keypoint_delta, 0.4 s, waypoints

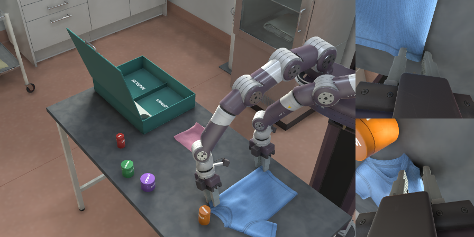R 132 1295 988, 22 94 -26, -59 34 73, 30. L 346 1293 1163, 11 98 -14, -62 18 76, 30. Base. Camera 1317, 0 66 75, 100 0 0

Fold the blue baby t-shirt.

R489482512508496491494504509 L499480500476498531492507510 B500500500
